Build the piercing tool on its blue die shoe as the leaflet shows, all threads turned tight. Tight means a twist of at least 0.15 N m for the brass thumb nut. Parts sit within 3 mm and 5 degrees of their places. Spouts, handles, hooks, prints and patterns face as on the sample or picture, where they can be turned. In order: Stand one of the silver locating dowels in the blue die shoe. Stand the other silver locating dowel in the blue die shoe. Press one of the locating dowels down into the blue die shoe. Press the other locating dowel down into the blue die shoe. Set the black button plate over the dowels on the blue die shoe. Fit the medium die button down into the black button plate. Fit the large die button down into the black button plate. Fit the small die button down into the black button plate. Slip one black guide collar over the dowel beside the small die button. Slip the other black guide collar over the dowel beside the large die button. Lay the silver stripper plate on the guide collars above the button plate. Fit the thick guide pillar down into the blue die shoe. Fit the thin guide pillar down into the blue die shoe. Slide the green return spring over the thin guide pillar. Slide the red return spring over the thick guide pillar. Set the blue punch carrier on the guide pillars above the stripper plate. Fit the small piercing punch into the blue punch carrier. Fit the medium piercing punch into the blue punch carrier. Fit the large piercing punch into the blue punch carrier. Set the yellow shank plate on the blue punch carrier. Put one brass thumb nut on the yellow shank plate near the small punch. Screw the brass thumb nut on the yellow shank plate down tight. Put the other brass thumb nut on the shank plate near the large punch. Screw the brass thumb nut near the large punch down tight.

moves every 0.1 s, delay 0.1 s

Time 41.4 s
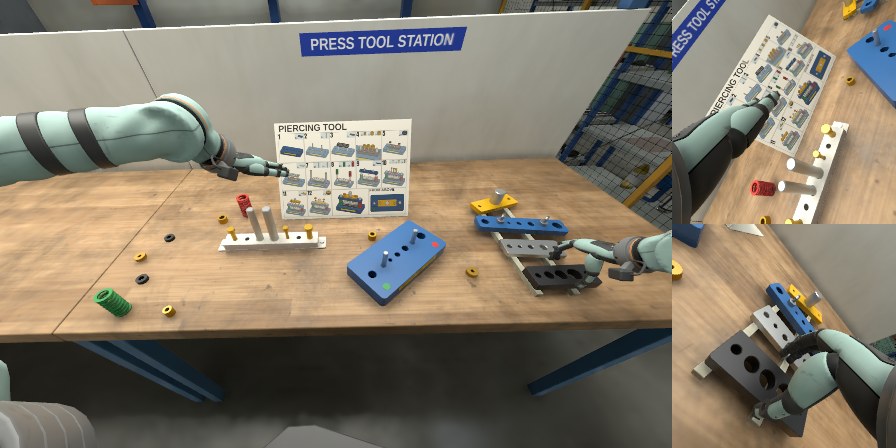C543 R630619330500600500497500600065t513500604i520578606m505578605e630565234 L458576351500600500452500412025t547413563i522380581m503371586e386528287

R499508500t500506500i500496500m500495500
R499502499t500506500
Rt500506500i500496500m500495500
Rt500505500i500496500m500495500
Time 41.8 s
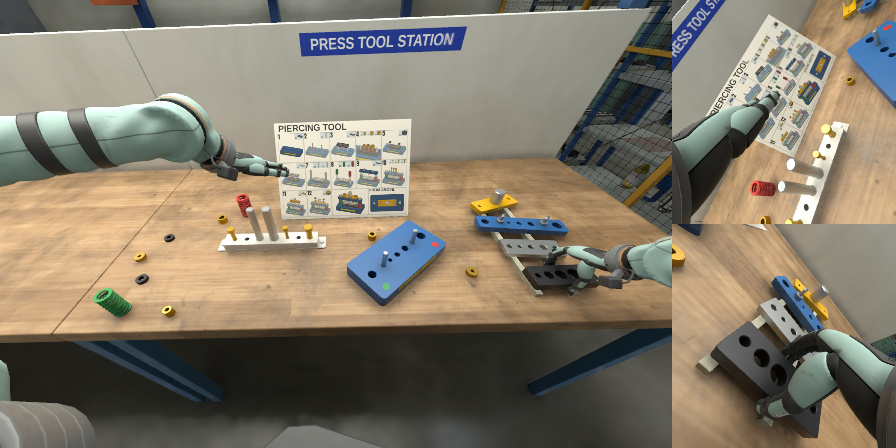C543 R630624330500600500497500600056t513505604i520575606m505574605e629568234 L458576351500600500452500412025t547413563i522380581m503371586e386528287

Rt500505500m500495500
Rt499500500i500496500m500498500
Rt500499500i500496500m500501500
Rt500506500i500499500m500497500
Rt501520498i500493499m500491498
Rt502533493i499487498m500485496
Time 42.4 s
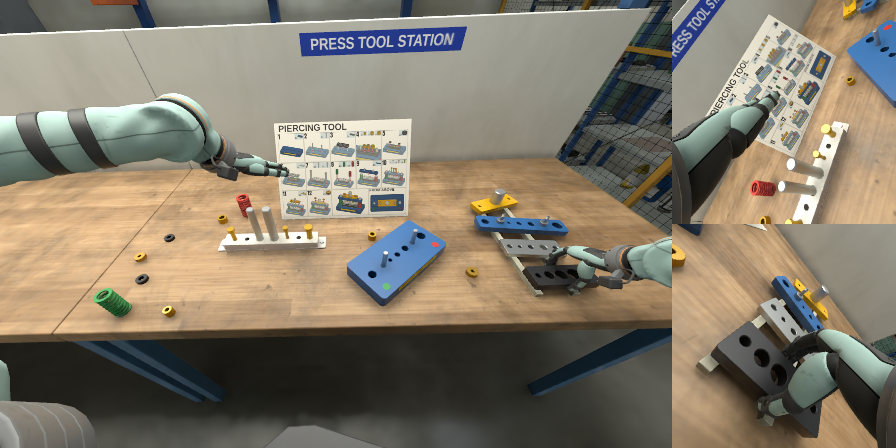C543 R630624330500600500497500600049t513509604i520571605m505570605e629568234 L458576351500600500452500412025t547413563i522380581m503371586e386528287

Rt503535491i499484498m500483496
Rt503535491i499483498m499482496
hold
Rt503535490
R499498500m500482495
R499498501
hold
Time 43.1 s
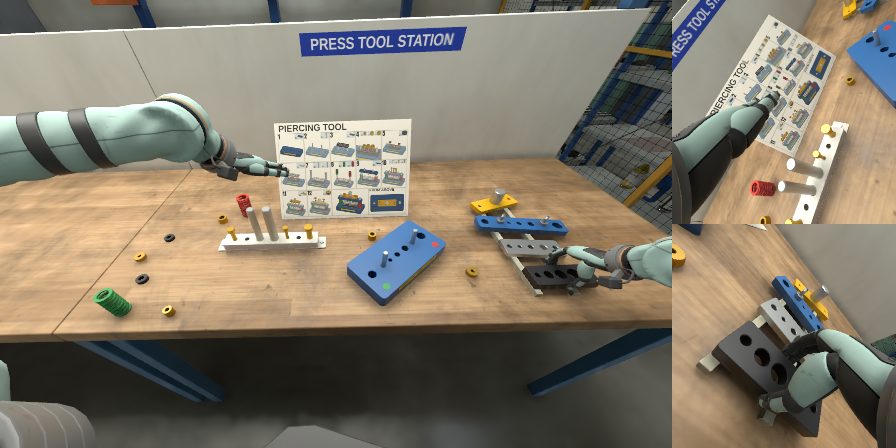C543 R630624330500600500497500600048t513510605i520570605m506570605e629568235 L458576351500600500452500412025t547413563i522380581m503371586e386528287

hold
hold
R498488499500500500500
R495477499
R485467502500497500500 L499498498
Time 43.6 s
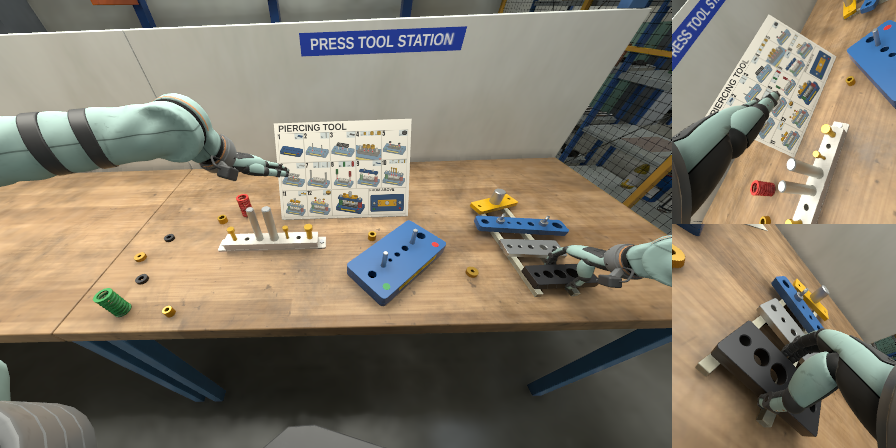C543 R629622330500600500497500600048t513510605i520570605m506570605e629566234 L457576351500600500452500412025t547413563i522380581m503371586e385528286

R473461504500494500500
R462462506501493500500
R456469507500491500500
R453476507500490500500
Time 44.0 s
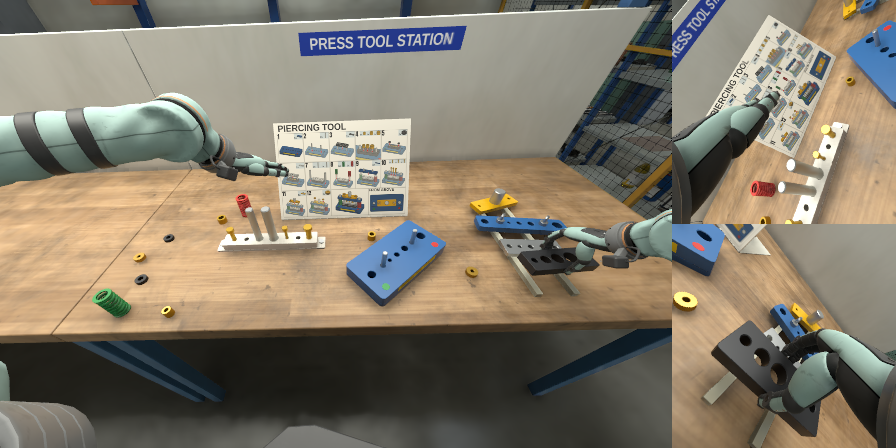C543 R619610332500600500490500599048t513510605i520570605m506570605e629562236 L457576351500600500452500412025t547413563i522380581m503371586e385528286

R452480508500490501500
R451482508500490501500
R451484508501490500500
R451486507501490500500
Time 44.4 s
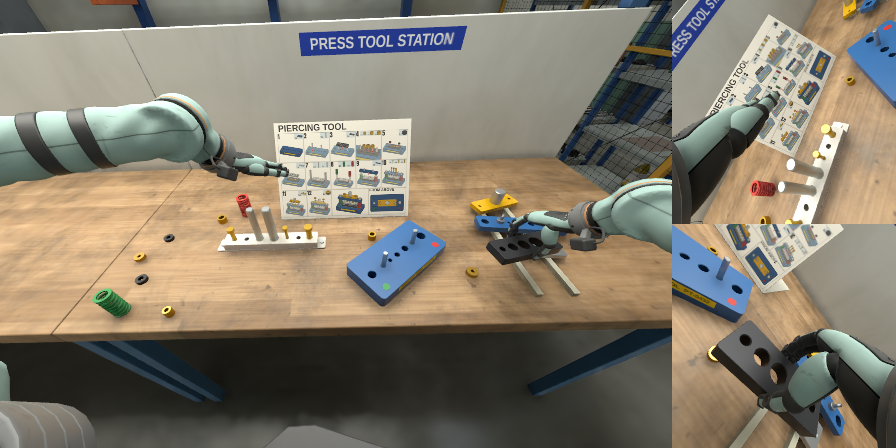C543 R598602336500600500475500597048t514510605i520570605m506570605e627561243 L457576351500600500452500412025t547413563i522380581m503371586e386528286

R451487507500490500500e486500526
R450489508500490501500e484500528
R450491508500490501500e482501528
R450492508500490500500e480503528
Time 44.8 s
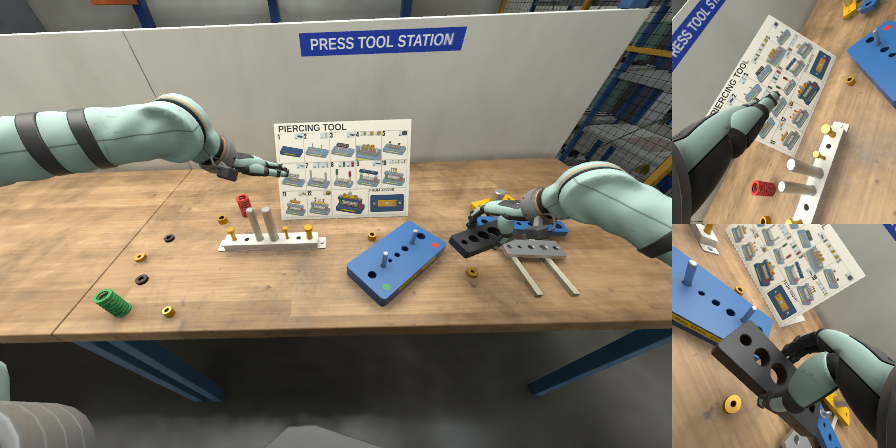C543 R574598341500600500458500591048t514510605i520570605m506570605e619561257 L457576351500600500452500412025t547413563i522380581m503371586e386528286

R451492508501490500500e477503528
R451495507501489501500e475504527
R452497506500490501500e473504526
R456501506500491500500e473506524
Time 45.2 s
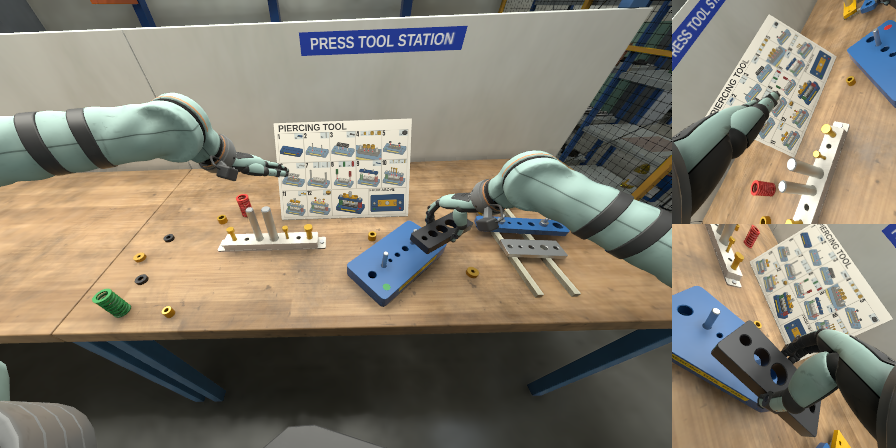C543 R554597344500600500446500584048t514510605i520570605m506570605e611563266 L457576351500600500452500412025t547413563i522380581m503371586e386528286

R463504505501492500500e476507519
R475506503501495500500e483507512
R487506501501497500500e490506506
R495502499e495504503
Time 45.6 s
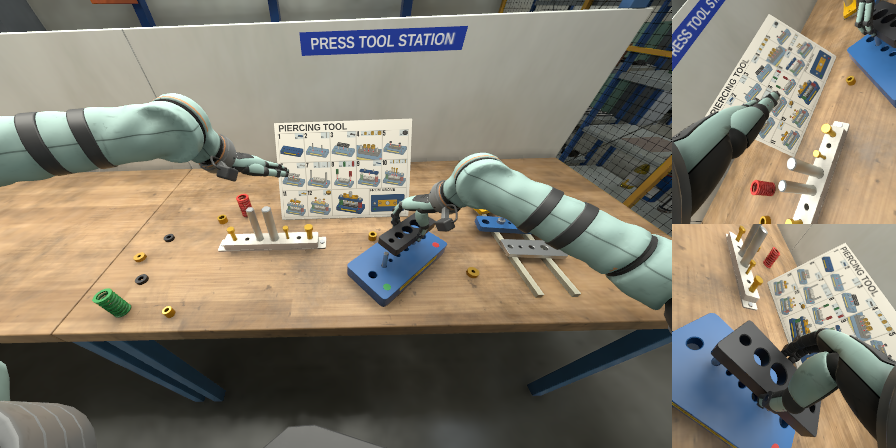C543 R538601347500600500436500577048t514510605i520570605m506570605e602565274 L458576351501600500452500412025t547413563i522380581m503371586e386528286

Re498501501
hold
hold
hold
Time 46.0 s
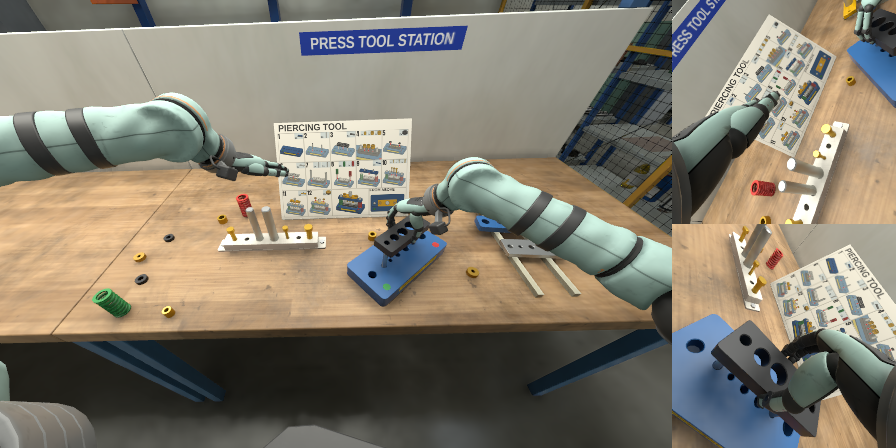C543 R537603348500600500435500576048t514510605i520570605m506570605e601566275 L458576351501600500452500412025t547413563i522380581m503371586e386528286

hold
R501496498
R502495497
R501495497
hold
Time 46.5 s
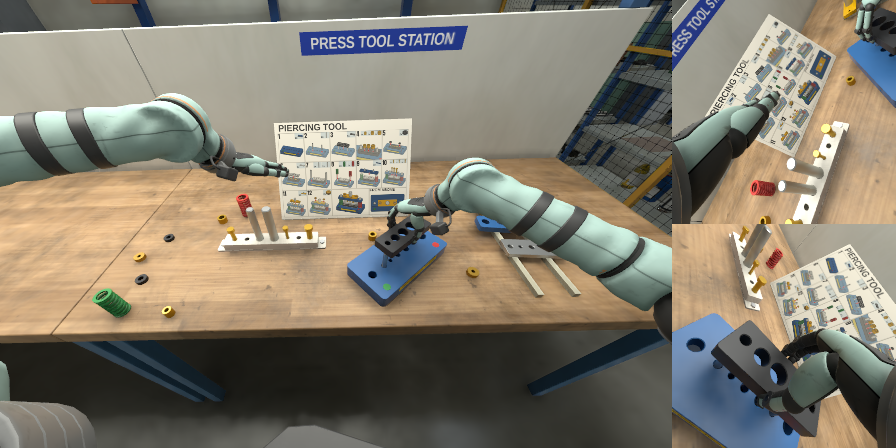C543 R537603347500600500436500576048t514510605i520570605m506570605e601566275 L458576351501600500452500412025t547413563i522380581m503371586e386528286

hold
hold
R500500498
R500504497500500499500
R501505497
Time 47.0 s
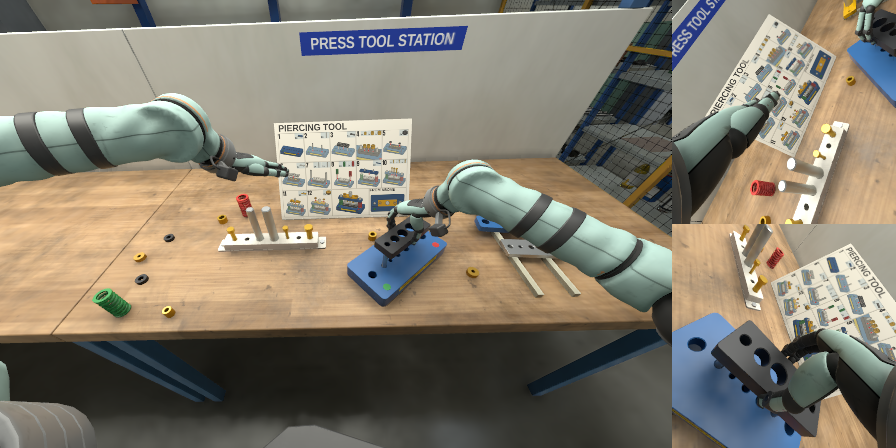C543 R537604347500600500436500576048t514510605i520570605m506570605e601567275 L458576351501600500452500412025t547413563i522380581m503371586e386528286

R501504498
R500506498
R500508498501499500500
R500514498
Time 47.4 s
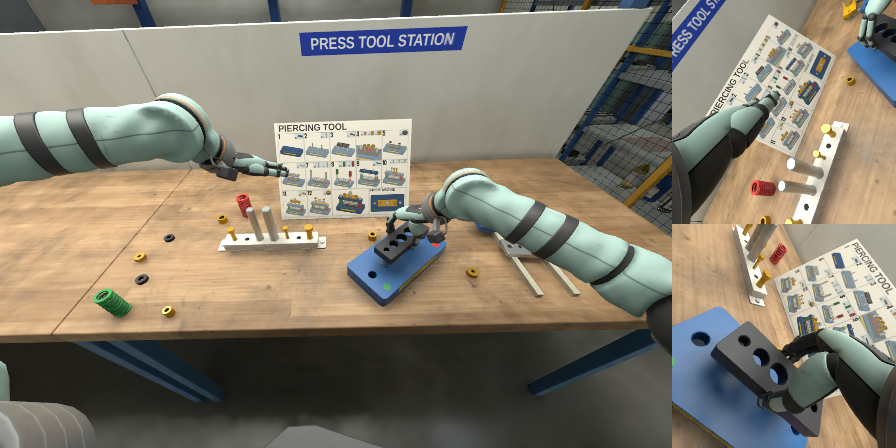C543 R537609347501600501435500576048t514510605i520570605m506570605e600570274 L458576351501600500452500412025t547413563i522380581m503371586e386528286

R500516498
R500516498
R500514498
R500511498
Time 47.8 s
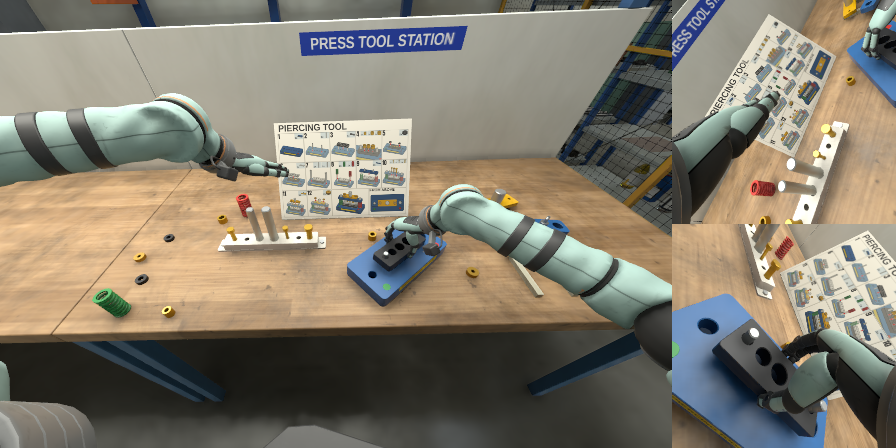C543 R537616347501600501435500576048t514510605i520570605m506570605e600574274 L458576351501600500452500412025t547413563i522380581m503371586e386528286

R500507498
R500504498
hold
R501501499
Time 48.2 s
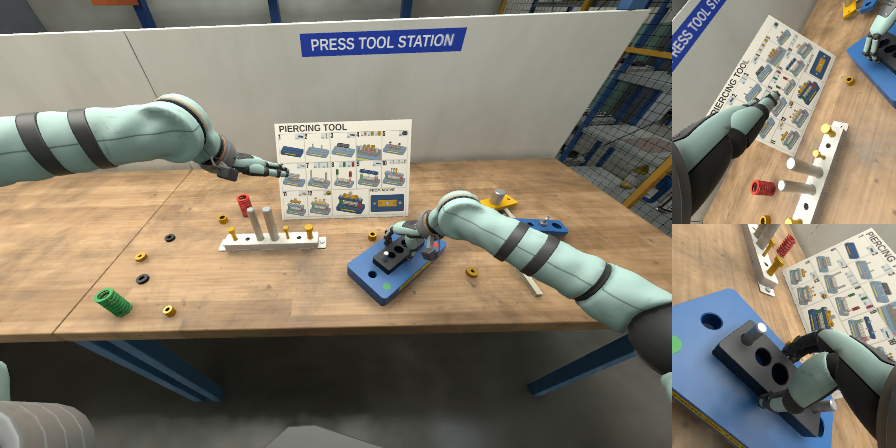C543 R537619348501600501435500576048t513510605i520570605m506570605e599576274 L458576351501600500452500412025t547413563i522380581m503371586e386528287

R501499499t501527494i499487498m500486497
R500498499t500509499i500495500m500495499
R500497498t500499500i500501500m500501500
Ri500502500m500502500
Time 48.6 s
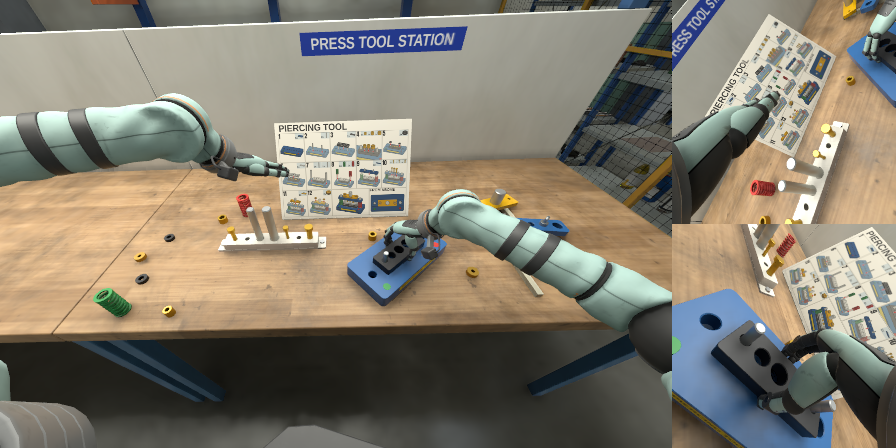C543 R537618347501600501435500576049t513508604i520570605m506570605e599575274 L458576351501600500452500412025t547413563i522380581m503371586e386528287

Rt500499500i500502500m500502500
Rt500499500i500502500m500502500
Rt500495499i500506500m500505500
Rt500491500i500508500m500508500
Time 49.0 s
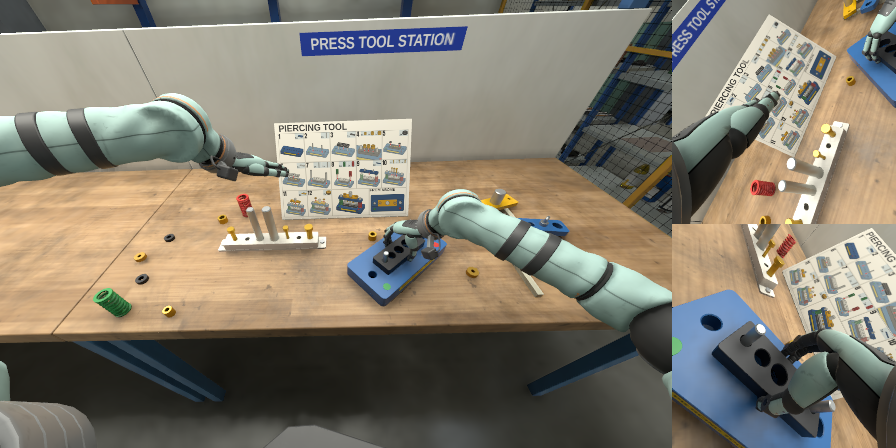C543 R537618347501600501435500576054t513507604i520573605m506573605e600575274 L458576351501600500452500412025t547413563i522380581m503371586e386528287

Rt500493500i500506500m500506500
Rt500497500i500501500m500502500
Ri500498500m500499500
Rt500501500 Lt503501500i500501502
Lt516516509i500508509m501506505
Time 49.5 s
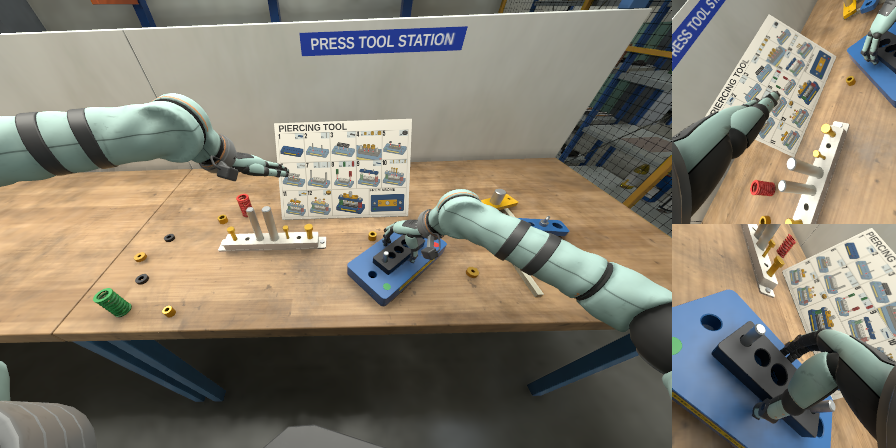C543 R537618347501600501435500576066t513500604i520578605m506579605e600575274 L458576351501600500452500412025t547413563i522380581m503371586e386528286

Rt500501500 Lt518540525i499515515m501516513
Lt500564537i498523518m502529517
Lt465578535i498523515m502530514
Lt451564520i499518510m501522508
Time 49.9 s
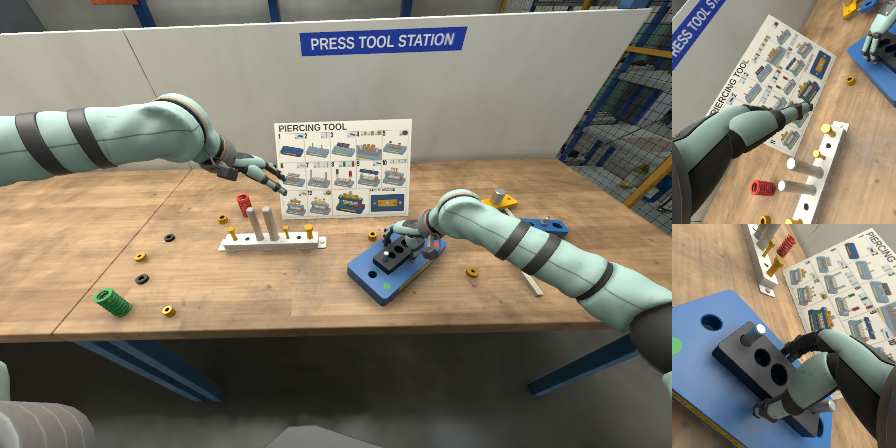C543 R537618347501600501435500576064t513501604i520578605m506578605e600575274 L458576351501600500452500412050t561456591i521397597m505392601e386528287

Lt463539506m500513503
Lt482520498
Lt494509498
R501493499 L504495500t493495500i500506502m500507500
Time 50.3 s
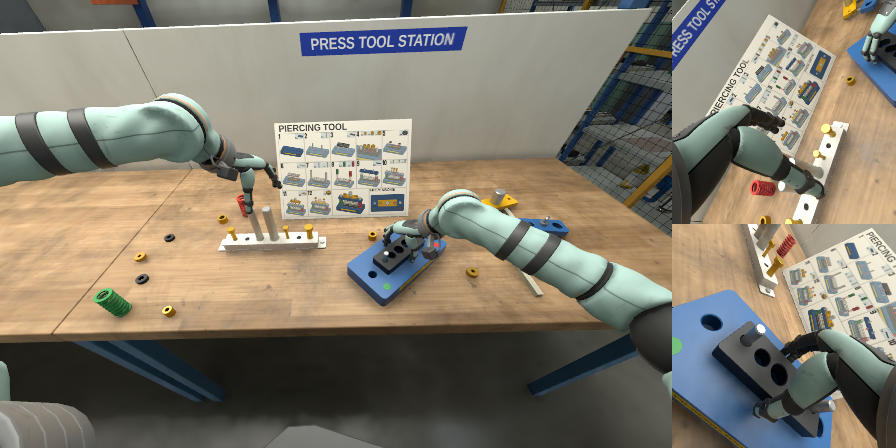C543 R537618347501600501435500576064t513501604i520578605m506578605e600575274 L458576351501600500452500412081t519508604i520410604m505409606e386528287

R501482499 L511488501500501500500t495488500i500511501m500512499
R504471498500501500500 L523488505i500512501m500511500
R511462496500502500500 L537496509t499489500i500510500m500511500e528495528
R520459494500504500500 L547504512500501501500t499488500i500510499m500512500
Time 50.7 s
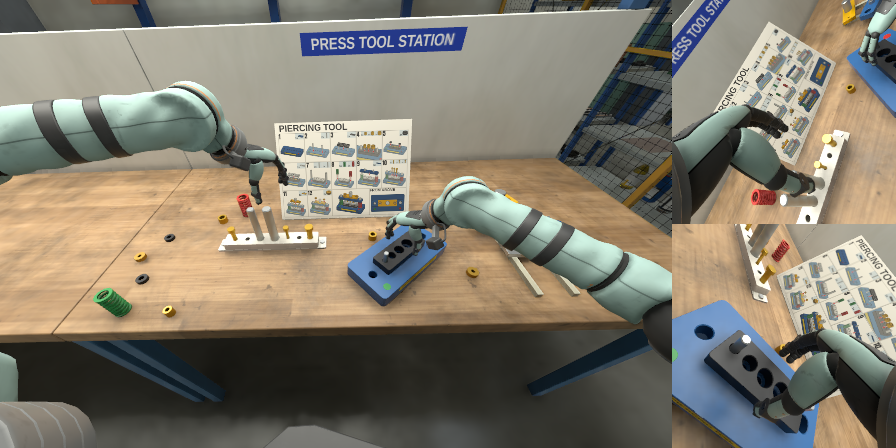C543 R539607347501600501436500577064t513501604i520578605m506578605e603569274 L468573354501600499451500413062t513497604i520423606m505422605e393526294

R531461492499507501500 L551509513t499487500i500511500m500512500
R539465489499508501500 L550514512501501500500t500495500i500511500m500512500
R543470487500509500500 L549517511501502499500t500496500i500505500m500505500
R545474487500510500500 L547520511t500501500
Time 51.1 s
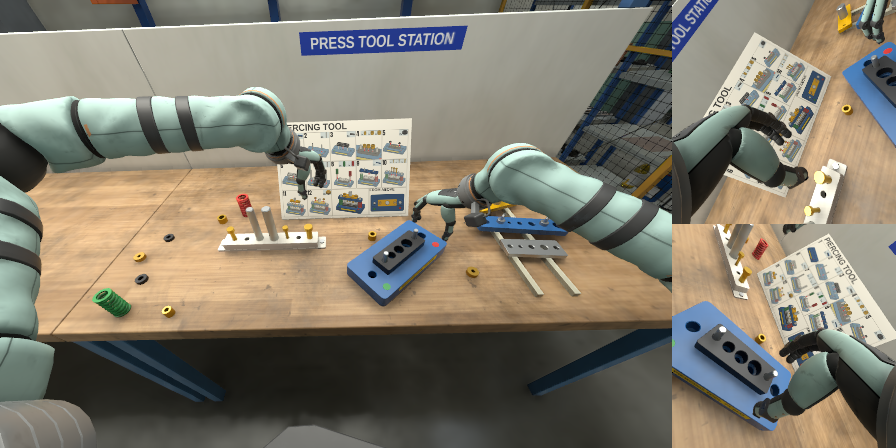C543 R552593343500600500444500583064t513501604i520578605m506578605e610561268 L486578359499600499450499414040t513487605i520434606m505435605e406527304

R547478487499510500500 L545524512501501500500t500496500i500502500m500501500
R548481487499510500500 L544528512501501500500t500499500m500502500
R549484487500511500500 L542531511501501499500t500498500
R549486487500511500500 L538535510501501499500t500494499i499504499m500504499
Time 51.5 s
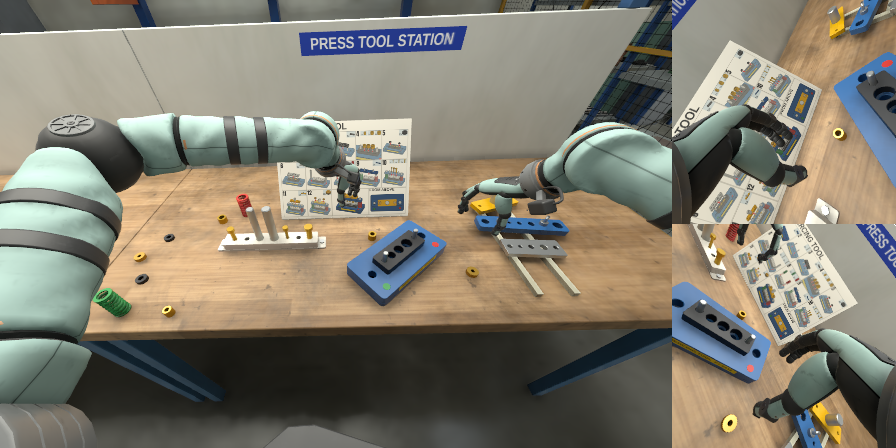C543 R574584338500600500458500591064t513501604i520578605m506578605e620554257 L506590365499600499448499415036t513485605i520436605m505436605e425534314

R549487487499511500500 L533540508t500499500i500501500m500501500
R549488487499511500500 L526542506501501500500e534527506
R549490486500511499500 L519541505
R549491486500511499500 L511536503
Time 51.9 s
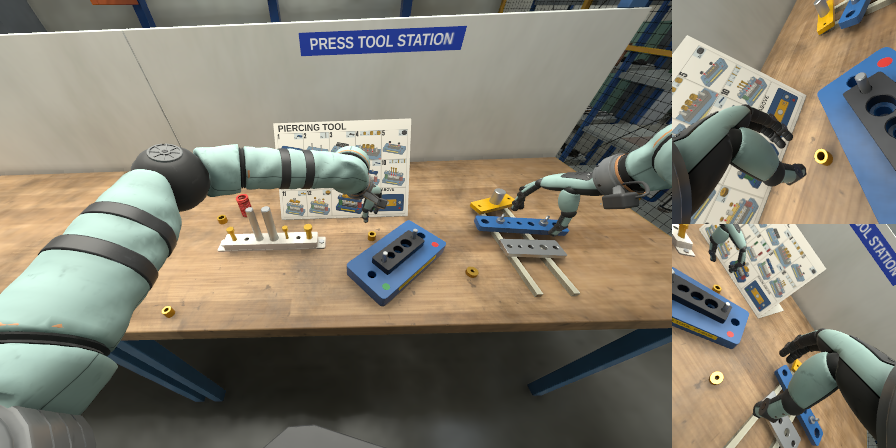C543 R599579332500600500476500597064t513501604i520578605m506578605e628549240 L521610369499600499447499415033t512483605i520438605m505438605e443548319

R549491487500511500500 L504528500501500499500
R547493487500510500500 L500516500
R543494488500510500500 L498505499
R535495490500508499500 L498500499
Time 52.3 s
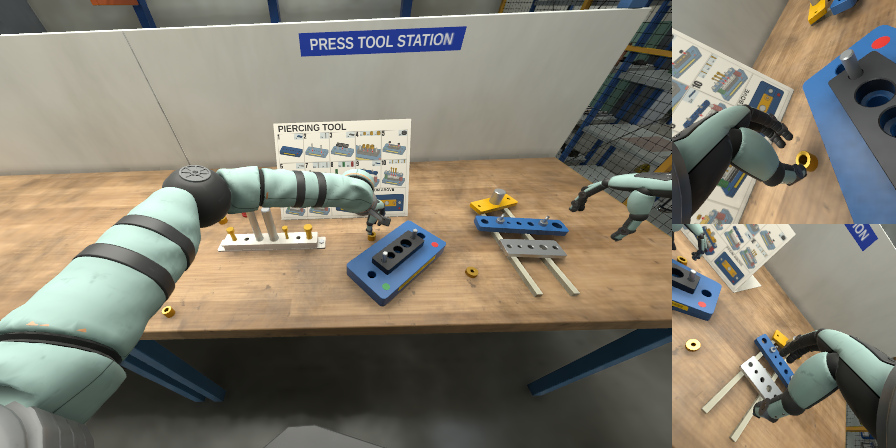C543 R618577327499600500490500600064t513501604i520578605m506578605e630546233 L523619370500600500447500415033t512484605i520438605m505438605e446553319

R524496493500505499500
R513498496500504500500
R504498498 L498499499
hold
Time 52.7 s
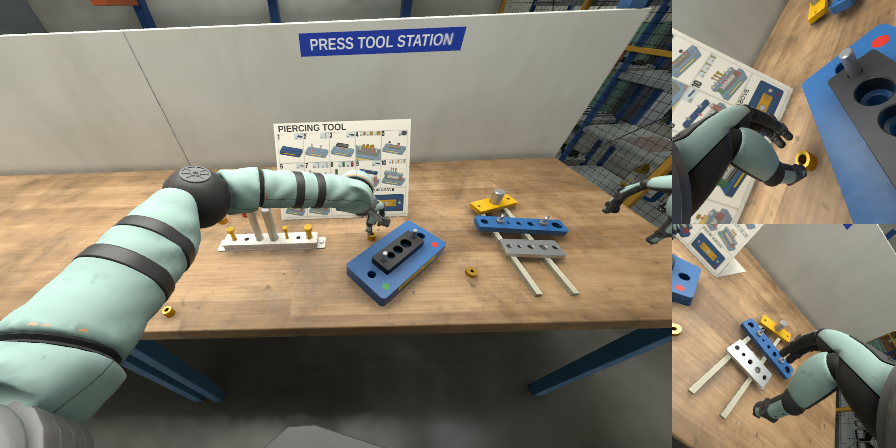C543 R628576325499600500498500600064t513501604i520578605m506578605e631545229 L523619370500600500447500415033t512484605i520438605m505438605e445553319

R498498499
hold
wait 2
R497498500
hold
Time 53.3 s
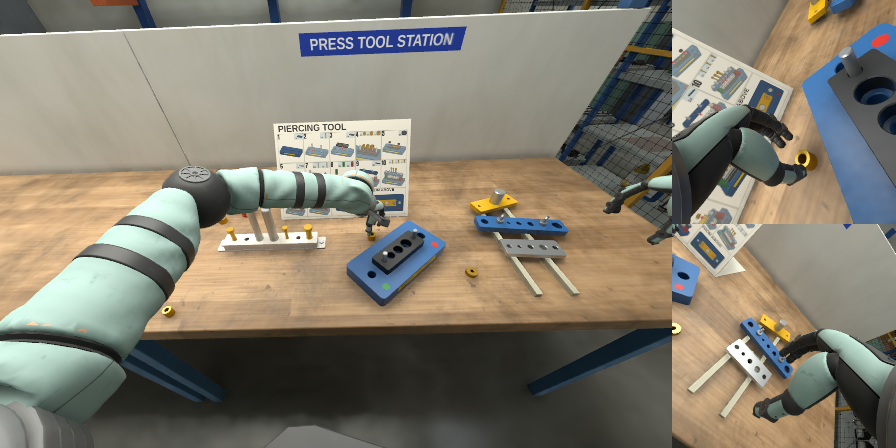C543 R628576325499600500498500600064t513501604i520578605m506578605e631545229 L523619370500600500447500415033t512484605i520438605m505438605e445553319

hold
hold
L499506499
L498513499
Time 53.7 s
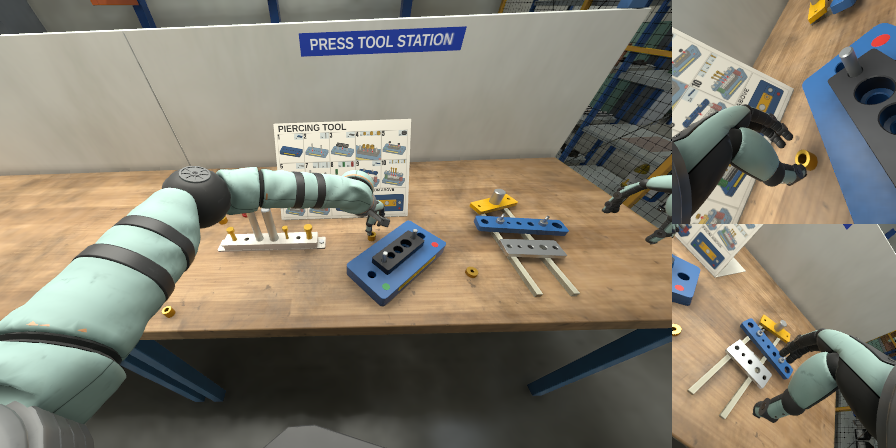C543 R628576325499600500498500600064t513501604i520578605m506578605e631545229 L523619370500600500447500415033t512484605i520438605m505438605e445553319

R498499499 L498513500
L499511500t500497500i500503500m500503500
L499507499t500495500i500506500m500505500
hold
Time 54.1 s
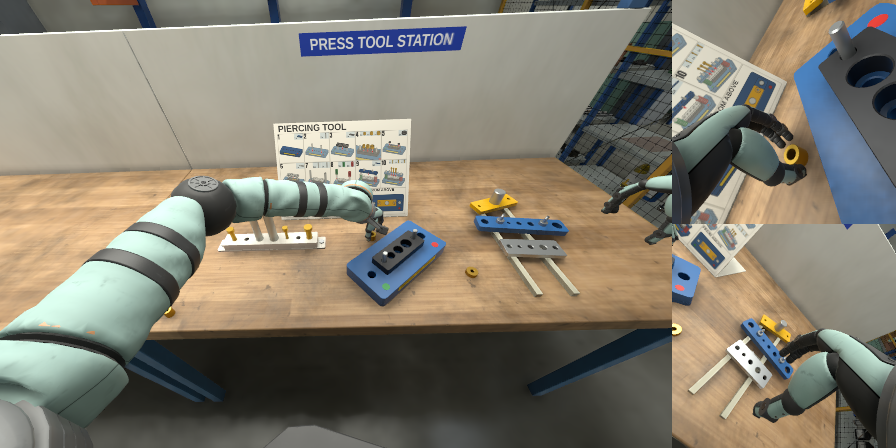C543 R627576325499600500498500600064t513501604i520578605m506578605e631545229 L522626370500600500447500415029t513482605i520440606m505440605e446558319

Lt500495500i500506500m500505500
Lt500495500i500506500m500505500
Lt500495500i500506500m500505500
Lt500501500i500506500m500505500
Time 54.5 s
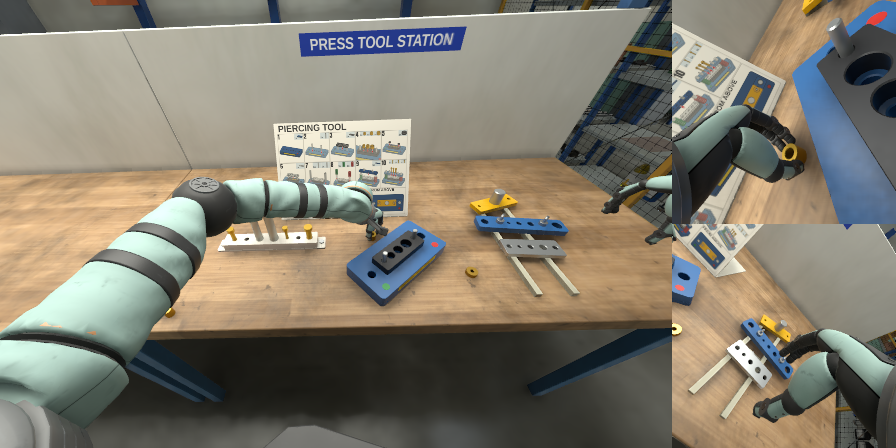C543 R627576325499600500498500600064t513501604i520578605m506578605e631545229 L523626370500600500447500415020t513478605i520446606m505445606e446558319

Lt500496499i499502499m500501499
Lt501491497i499503498m500502498
Lt502486496i499503498m500503498
hold
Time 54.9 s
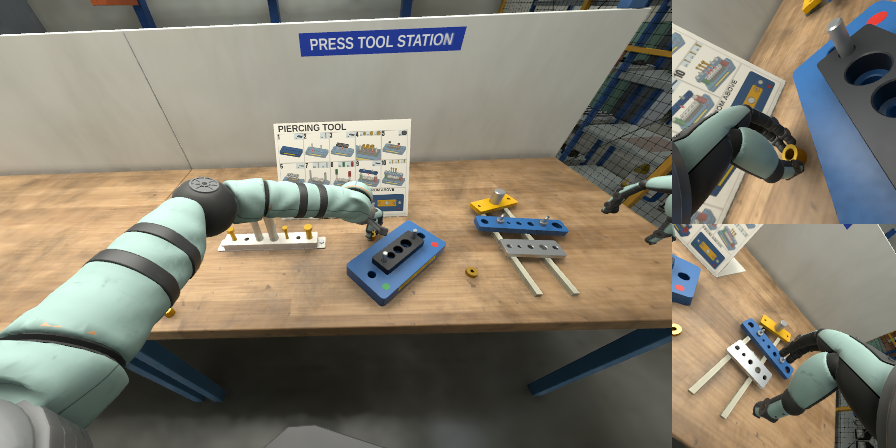C543 R627576325499600500498500600064t513501604i520578605m506578605e631545229 L522626370500600500447500415018t513477604i520447605m505445605e446558319

L499497499t501489497i499506498m500505498
L499488498
L499477497
L503467491e499479501
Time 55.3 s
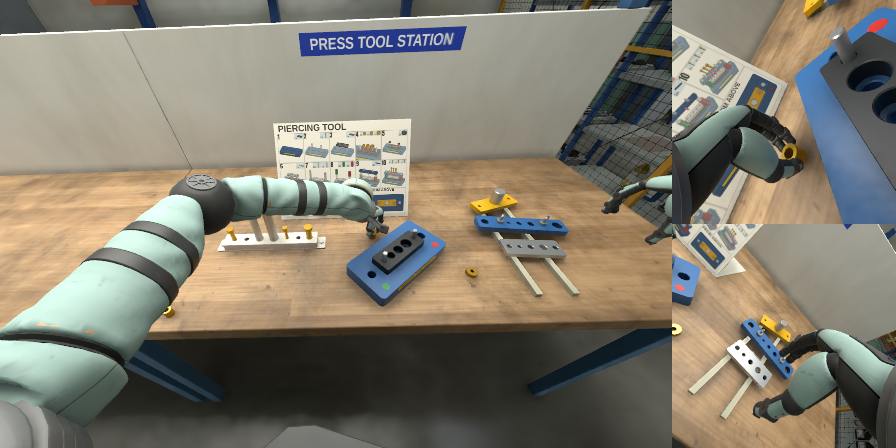C543 R627576325499600500498500600064t513501604i520578605m506578605e631545229 L523623370500600500447500415017t513476604i520447605m505446605e446557319

L508462482e501475500
L515466472e505478499
L519473464e508480498
L520486462499500500500
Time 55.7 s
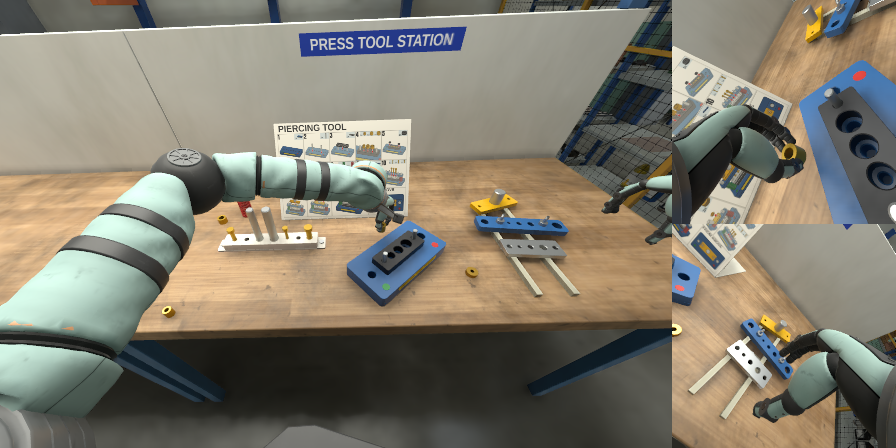C543 R627576325499600500498500600064t513501604i520578605m506578605e631545229 L529607358500600500447500415017t513476604i520447605m505446605e447544319

L519497466
L513505476
L506509486
L501506493
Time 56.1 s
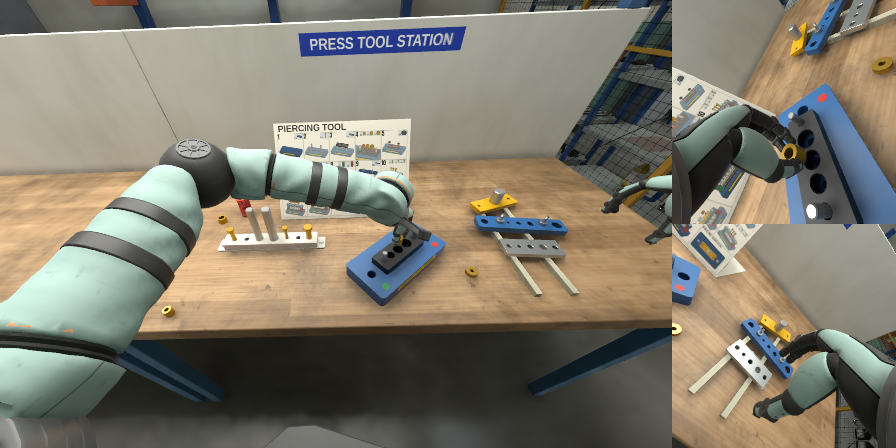C543 R627576325499600500498500600064t513501604i520578605m506578605e631545229 L535609347500600500447500415017t513476604i520447605m505446605e451544318

L499501498
hold
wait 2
R499498499
L498498499
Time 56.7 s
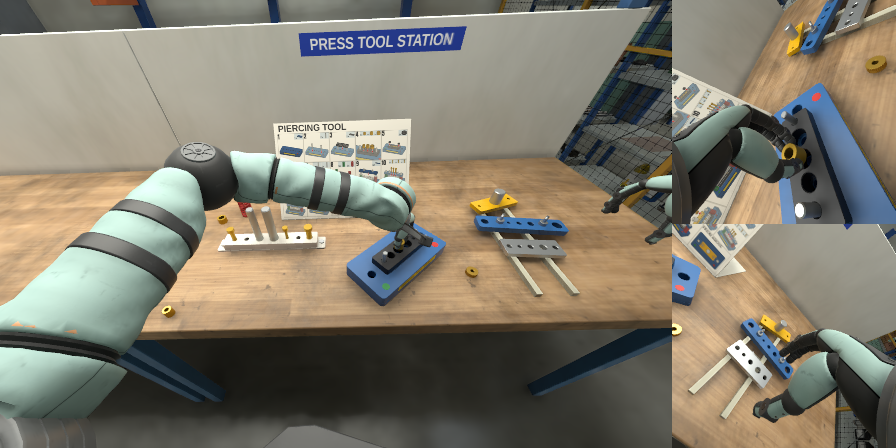C543 R627576325499600500498500600064t513501604i520578605m506578605e631545229 L536610347500600499447499415017t513476604i520447605m505446605e452544318

hold
L498498500
hold
hold
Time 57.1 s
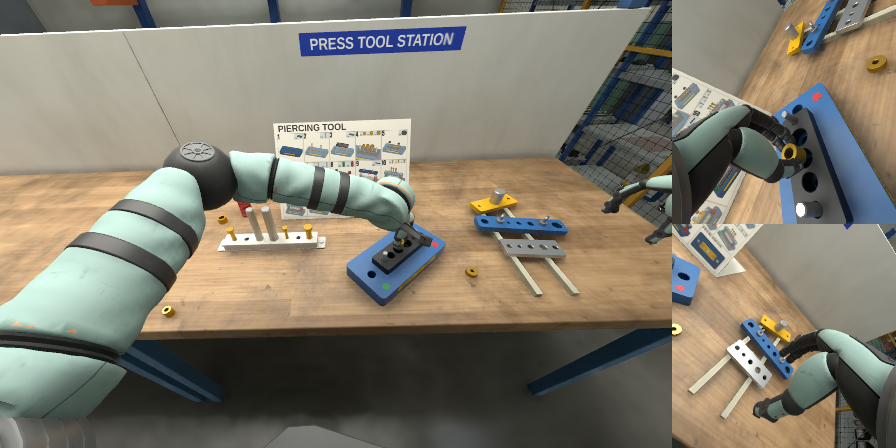C543 R627576325499600500498500600064t513501604i520578605m506578605e631545229 L535610347500600499447499415017t513476604i520447605m505446605e451544318

hold
L499502498501500500500
L500505497502500500500
L500506497
L499506498t500490498i499506499
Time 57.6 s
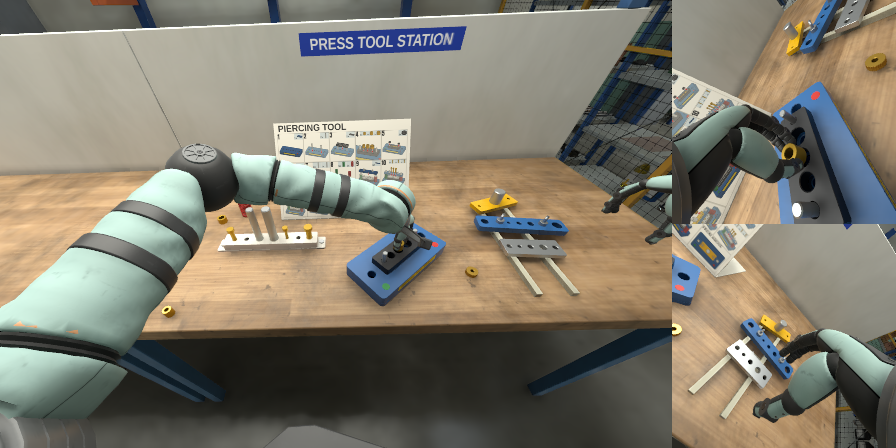C543 R627576325499600500498500600064t513501604i520578605m506578605e631545229 L536611347500600501447501415017t513476604i520447605m505446605e452545318

L499503499
hold
hold
hold
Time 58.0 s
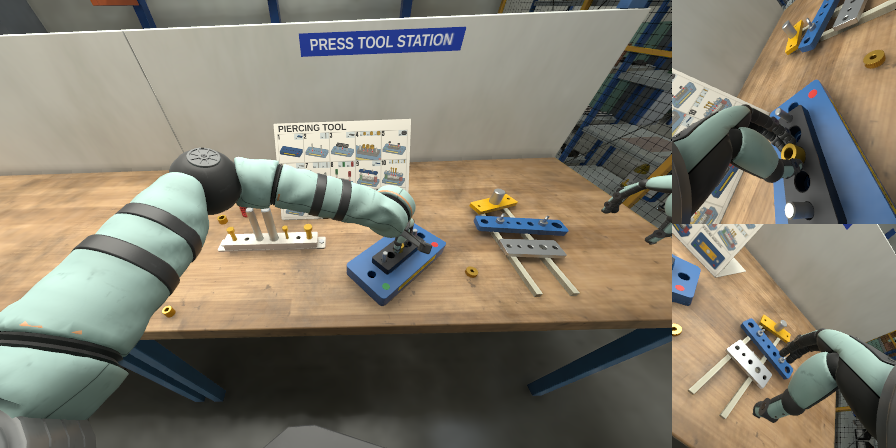C543 R627576325499600500498500600064t513501604i520578605m506578605e631545229 L536613347500600501447501415017t512476604i520447606m505446605e452546319

Lt500495499i500503499m500503499
L498499499t500499500i500499500m500500501
L498498499t500501500m500499500
L499496499t500502500i500498500m500498500
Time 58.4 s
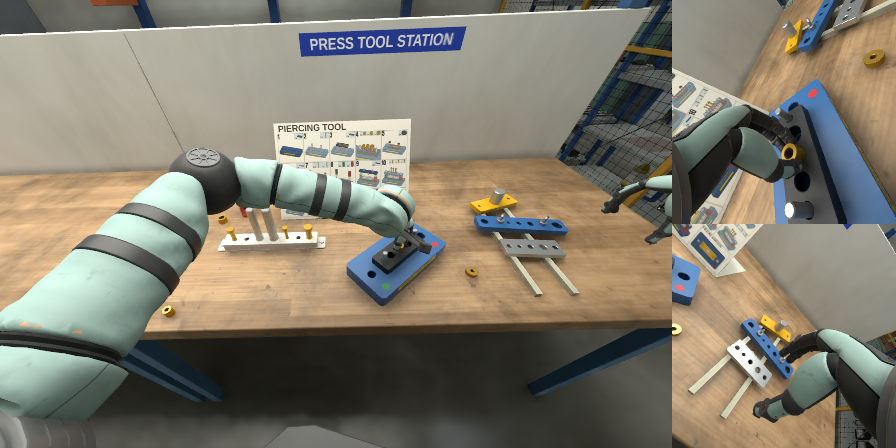C543 R627576325499600500498500600064t513501604i520578605m506578605e631545229 L536613347500600501447501415019t512477605i521446606m505445605e452546319

L499490499t500502500i500498500m500498499
L498485499499500499500t501492498i499505499m500503499
L498489499t502477492i498512496m500511496
Lt504465484i497519493m499517493
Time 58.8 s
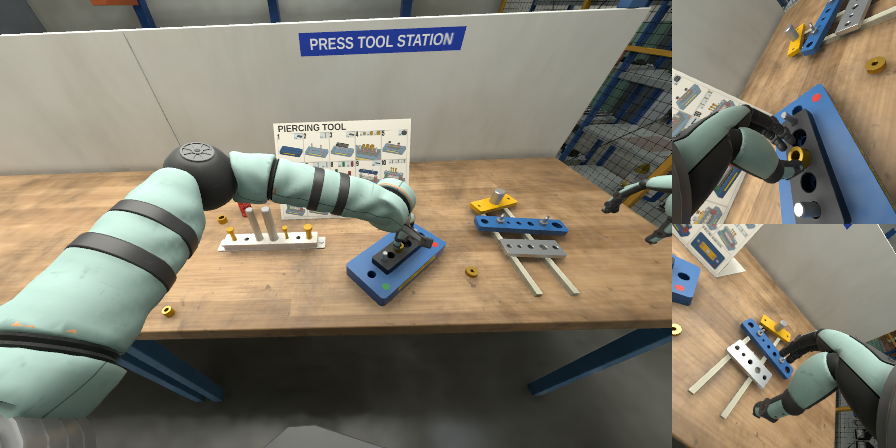C543 R627576325499600500498500600064t513501604i520578605m506578605e631545229 L536609347500600500447501415017t513475604i520447605m505445604e451544318

L499499499t500504501i500500501m500499501
Lt499510505i501497502m500499503
Lt500505503i499500500m501498502
Lt502483493i498510496m500509496
